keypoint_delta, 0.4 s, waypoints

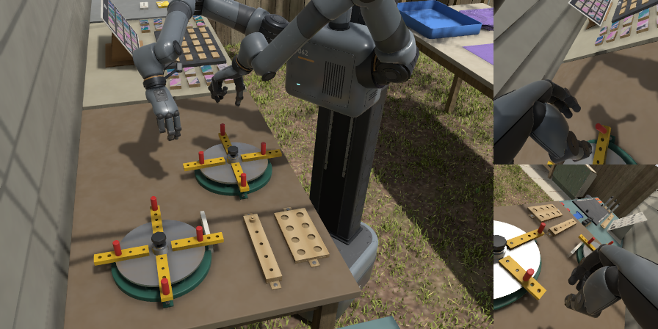R -221 701 1135, 0 100 -1, 43 -1 -90, 15, tips 16 31 124, 25 63 125, 6 62 125, -13 41 67. L -59 674 1294, -1 100 0, 87 0 -49, 50, tips 17 -13 124, 27 -80 124, 6 -80 125, -13 -40 66. Base. Camera 871, 0 58 81, 100 0 0

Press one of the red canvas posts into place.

R501500499501500496497500504t500500500i500501500m500500500r500500500 L603481404499500502506500497t500500500i500500500m500500500r500500499 B500500500
